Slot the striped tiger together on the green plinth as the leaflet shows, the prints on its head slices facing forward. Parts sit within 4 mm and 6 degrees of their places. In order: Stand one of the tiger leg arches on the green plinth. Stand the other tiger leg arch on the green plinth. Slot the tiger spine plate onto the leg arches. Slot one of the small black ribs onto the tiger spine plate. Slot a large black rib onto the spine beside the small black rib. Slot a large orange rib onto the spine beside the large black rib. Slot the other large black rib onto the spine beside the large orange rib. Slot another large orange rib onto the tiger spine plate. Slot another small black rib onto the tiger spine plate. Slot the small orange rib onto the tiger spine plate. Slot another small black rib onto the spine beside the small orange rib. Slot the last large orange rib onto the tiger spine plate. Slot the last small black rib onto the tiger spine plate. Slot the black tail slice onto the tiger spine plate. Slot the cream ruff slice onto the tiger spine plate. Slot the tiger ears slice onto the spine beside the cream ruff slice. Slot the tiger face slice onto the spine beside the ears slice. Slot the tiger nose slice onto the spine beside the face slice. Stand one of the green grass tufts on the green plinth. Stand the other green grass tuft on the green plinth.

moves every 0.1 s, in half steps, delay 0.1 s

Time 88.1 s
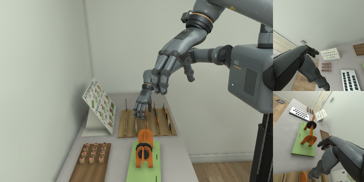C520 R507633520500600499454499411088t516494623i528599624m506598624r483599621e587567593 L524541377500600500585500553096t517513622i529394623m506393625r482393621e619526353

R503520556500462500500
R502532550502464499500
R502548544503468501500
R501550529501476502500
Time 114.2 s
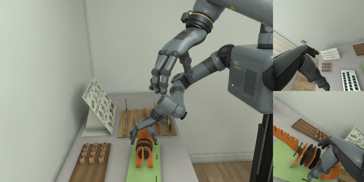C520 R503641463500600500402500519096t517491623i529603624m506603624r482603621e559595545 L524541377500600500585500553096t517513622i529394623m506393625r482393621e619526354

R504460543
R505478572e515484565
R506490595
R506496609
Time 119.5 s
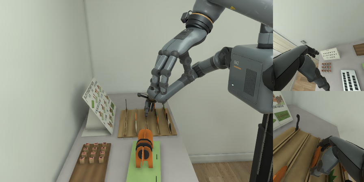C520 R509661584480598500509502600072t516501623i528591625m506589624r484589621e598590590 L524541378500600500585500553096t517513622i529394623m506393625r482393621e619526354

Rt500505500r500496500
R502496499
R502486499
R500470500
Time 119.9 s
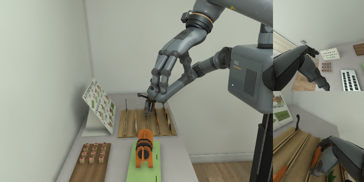C520 R509661584480598500509502600071t517502623i528591624m506589624r484584621e598590591 L524541378500600500585500553096t517513622i529394623m506393625r482393621e619526354

R499442498500498500500
R499416496500494500500e504458520
R499402490499486498500e506446523
R494398481499478498500e507442523
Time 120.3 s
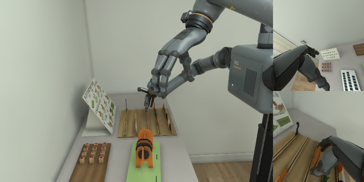C520 R509649583480598500507502600071t516502623i528591624m506589624r484583621e599584593 L524541378500600500585500553096t517513622i529394623m506393625r482393621e619526354

R489400466500470500500e506448517
R484406452500466500500e499456511
R481424435500464500500e486470502
R475440418498464501500
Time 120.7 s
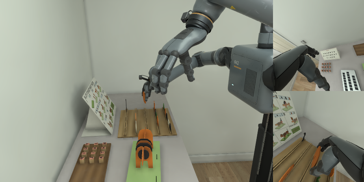C520 R507628577480598496487502599071t516502623i528591624m506589624r484583621e600573597 L524541378500600500585500553096t517513622i529394623m506393625r482393621e619526354

R470462409498466501500
R468478403500466500500
R469492399500464500500
R473498397498464501500
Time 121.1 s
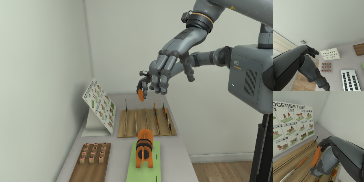C520 R501618557482598490461502592071t516502623i528591624m506589624r484583621e592575594 L524541378500600500585500553096t517513622i529394623m506393625r482393621e619526354

R478500396498464501500e457522470
R482500394498464501500e458518469
R489500396498466501500e460518467
R493500395498466501500e461520464
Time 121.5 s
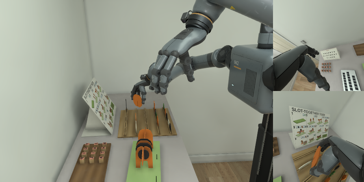C520 R496618534485598485437502578071t516502623i528591624m506589624r484583621e583580587 L524541378500600500585500553096t517513622i529394623m506393625r482393621e619526354

R499500393498464501500e463518464
R503500394498464501500e465516463
R510500396499466503500e467514462
R516500396499466503500
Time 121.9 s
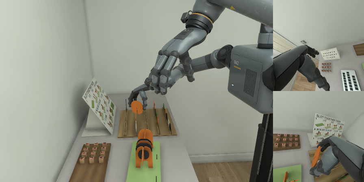C520 R496618511490598482419502559071t516502623i528591624m506589624r484583621e574584579 L524541377500600500585500553096t517513622i529394623m506393625r482393621e619526354

R519500397498464501500
R519504397498466501500
R521512396498466501500e470510453
R520518401500468500500
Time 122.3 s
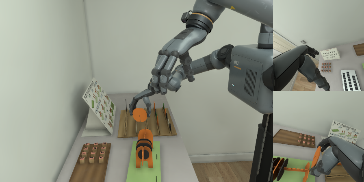C520 R500619488494598479407502536071t516502623i528591624m506589624r484583621e567587570 L524541378500600500585500553096t517513622i529394623m506393625r482393621e619526354

R517530417500478500500
R513542437498486501500
R508540468
R504530492
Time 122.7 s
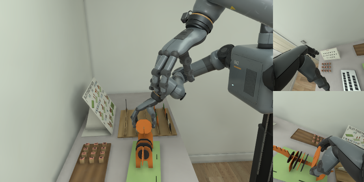C520 R504625469497598478402502519071t516502623i528591624m506589624r484583621e563591560 L524541377500600500585500553096t517513622i529394623m506393625r482393621e619526354

R501514502
hold
hold
hold
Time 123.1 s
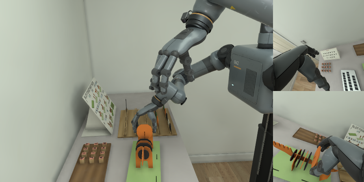C520 R504629468497597478402502518071t516502623i528591624m506589624r484583621e564593559 L524541378500600500585500553096t517513622i529394623m506393625r482393621e619526354

hold
hold
hold
R498506501
R496514499498502501500
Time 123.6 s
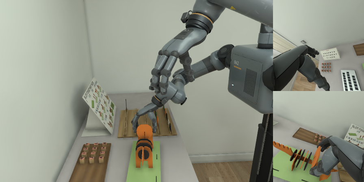C520 R504629468497597478402502518071t516502623i528591624m506589624r484583621e564593559 L524541378500600500585500553096t517513622i529394623m506393625r482393621e619526354

R497520499
R500520500
R501518502
R501518502e501500502
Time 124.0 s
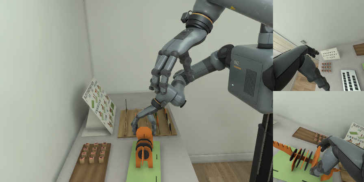C520 R504633468497597477402502519071t516502623i528591624m506589624r484583621e565594559 L524541377500600500585500553096t517513622i529394623m506393625r482393621e619526354

R500518500
R500518500
R500520500
R500520500
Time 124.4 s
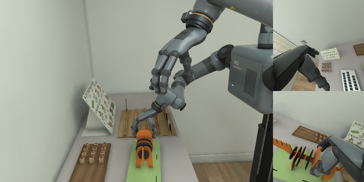C520 R504637468497597477402501519071t516502623i528591624m506589624r484583621e565595559 L524541378500600500585500553096t517513622i529394623m506393625r482393621e619526354

R500520500
R500520500
R502518499
R502518499
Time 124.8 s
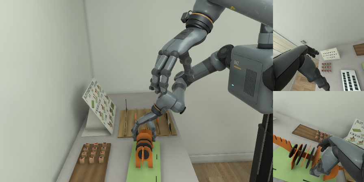C520 R504641468497597477402501519071t516502623i528591624m506589624r484583621e566597559 L524541378500600500585500553096t517513622i529394623m506393625r482393621e619526354

R501520502
R501518502
R500512500
R500506500
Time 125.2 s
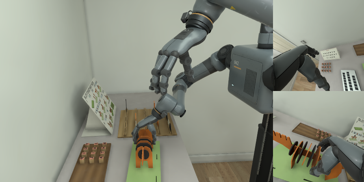C520 R504645468497597477402501519071t516502623i528591624m506589624r484583621e567598558 L524541377500600500585500553096t517513622i529394623m506393625r482393621e619526354

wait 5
Rt500501500i500498500
Rt500501500i500500501
Rt500499500i500501500m500501500r500501500
Rt500498500i500502500m500502500r500502500
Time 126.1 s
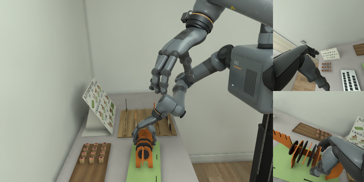C520 R504646468497597477402501519071t516502623i528592624m506589624r484583621e567598558 L524541377500600500585500553096t517513622i529394623m506393625r482393621e619526354

Rt500497500i500502500m500503500r500503500
Rt500497500i500503500m500504500r500504500
Rt500493500i501507500m500509500r499513500
Rt500491500i501508500m500511500r499514500
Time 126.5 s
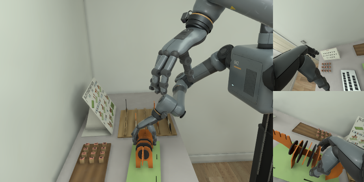C520 R504646468497597477402501519077t516499623i528594625m506592624r484586621e567598558 L524541377500600500585500553096t517513622i529394623m506393625r482393621e619526354

Rm500509500r499511499
Rt501497500r499507500
hold
Rr500502500
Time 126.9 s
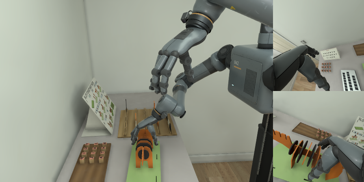C520 R504646468497597477402501519096t516490623i529602625m506603625r483601621e567598558 L524541377500600500585500553096t517513622i529394623m506393625r482393621e619526354

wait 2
R500492500
R500480500
R500460500e489482506
R500438500e485474507
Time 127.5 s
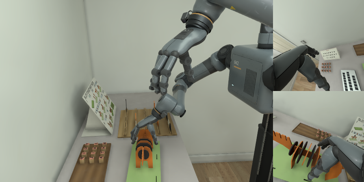C520 R504644468497597477402501519096t517491623i529602625m506603625r482603621e567598558 L524541377500600500585500553096t517513622i529394623m506393625r482393621e619526354

R499432515502502499500e490474514
R499440542501508497500e501476529
R498456570501516497500e512476542
R496472590503526497500
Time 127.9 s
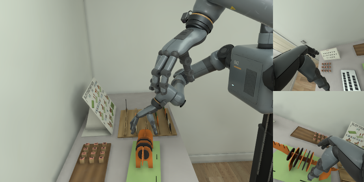C520 R503631472497597477402502521096t517491623i529602625m506603625r482603621e565593562 L524541377500600500585500553096t517513622i529394623m506393625r482393621e619526354

R495486601504534494500
R494494605504536494500
R496500604504536494500
R496502602505536496500e528484539
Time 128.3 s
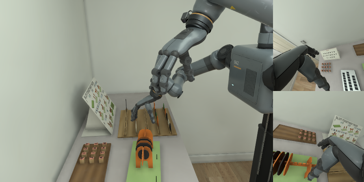C520 R502627493495598480410504543096t517491623i529602625m506603625r482603621e571590572 L524541378500600500585500553096t517513622i529394623m506393625r482393621e619526354

R500502603507536496500e527480537
R503502604506538494500e528482535
R508504603504538494500e532484534
R513504603504536494500e535484535
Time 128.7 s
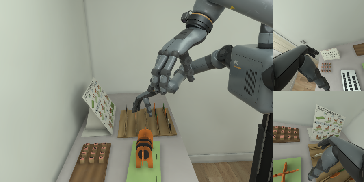C520 R502627516494599486426505567096t517491623i529602625m506603625r482603621e577586580 L524541378500600500585500553096t517513622i529394623m506393625r482393621e619526354

R517504602504536494500e534482533
R520502601505536496500e535480531
R525502601507536496500e537478530
R530502599506536494500e537476528
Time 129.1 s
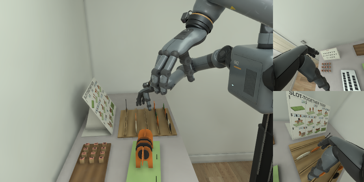C520 R505628539494599490447506585096t517491623i529602625m506603625r482603621e585582588 L524541378500600500585500553096t517513622i529394623m506393625r482393621e619526354

R534504598504536494500e538474527
R537504595504536494500e540472527
R539506594504536494500
R541508594504536494500
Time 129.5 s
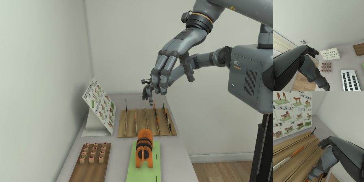C520 R513629560496600494472504596096t517491623i529602625m506603625r482603621e594576594 L524541378500600500585500553096t517513622i529394623m506393625r482393621e619526354

R541516592506536494500
R541526592507538496500
R535542581505532496500
R527560563503524497500
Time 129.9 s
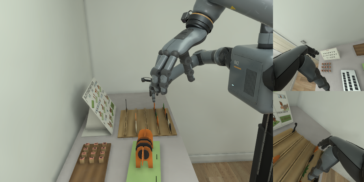C520 R522633581499600499500501600096t517491623i529602625m506603625r482603621e602571598 L524541378500600500585500553096t517513622i529394623m506393625r482393621e619526354

R517562541503516497500
R508550518e499516496
R502528506
R500510500500500500500
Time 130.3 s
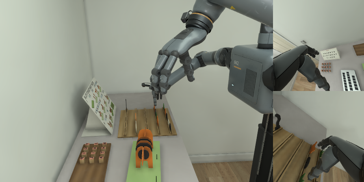C520 R526645591501600500512500599096t517491623i529602625m506603625r482603621e604575598 L524541378500600500585500553096t517513622i529394623m506393625r482393621e619526354

hold
hold
hold
hold
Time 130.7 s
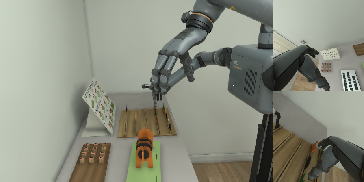C520 R526646591501600500512500599096t517491623i529602625m506603625r482603621e604575598 L524541378500600500585500553096t517513622i529394623m506393625r482393621e619526354

R500502500t500507501i499494500m500494500r500495500
R502504499t500512501i499488500m500489500r501489500
R502506499t500513500i499489500m500488500r501488500
R501506497t500510500i499489500m500488500r501488500
R500506500t500509499i500495500m500489500r501489500
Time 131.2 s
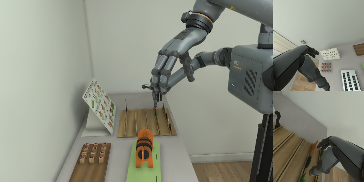C520 R526647590501600500512500599074t517502624i528591625m506593625r483593621e604575598 L524541377500600500585500553096t517513622i529394623m506393625r482393621e619526354

R500508500501500502500i500496500m500495500r500495500
R500520500t499500500i500501500m500499500r500496500
R502532499t500506500i500495500m500498500
R500536500t500502500i500498500m500498500
